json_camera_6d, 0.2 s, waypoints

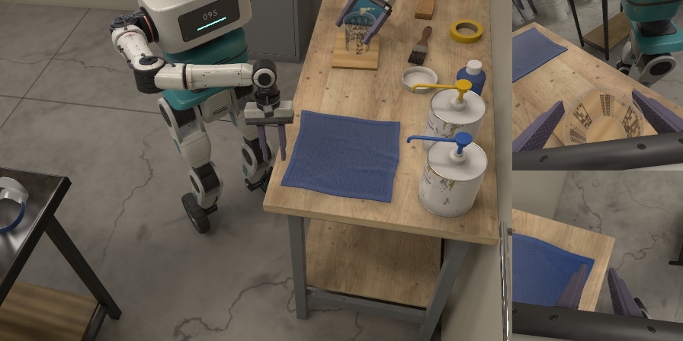R 53 -43 1498, 12 80 59, -98 1 18, 40. L 339 -488 1836, -54 79 29, -58 -59 56, 128. Camera 2144, -10 -63 -77
{"right": {"position": [0.053, -0.043, 1.498], "rotation": [-0.134, 0.599, -0.789, -0.984, 0.015, 0.179], "gripper": 0.040}, "left": {"position": [0.339, -0.488, 1.836], "rotation": [-0.611, -0.134, -0.780, -0.581, -0.594, 0.557], "gripper": 0.128}}

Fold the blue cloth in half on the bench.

{"right": {"position": [0.053, -0.043, 1.498], "rotation": [-0.134, 0.600, -0.789, -0.984, 0.015, 0.179], "gripper": 0.040}, "left": {"position": [0.339, -0.492, 1.833], "rotation": [-0.612, -0.132, -0.780, -0.581, -0.594, 0.556], "gripper": 0.128}}
